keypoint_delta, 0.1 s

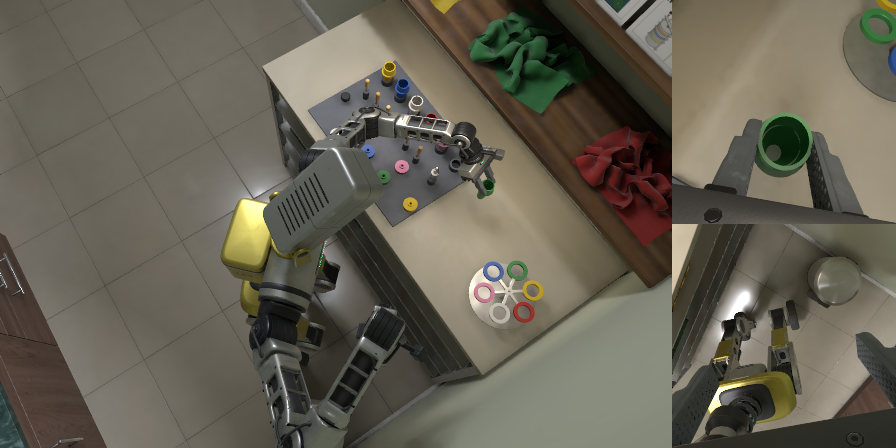R 98 1193 137, 0 100 0, -23 0 -97, 110. L 476 1507 643, 50 77 -40, -63 0 -78, 36. Base. Camera 1666, 1 95 32, 100 -1 0

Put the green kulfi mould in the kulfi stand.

R500500500499501500499501500 L522496453506500507493500491 B500500500
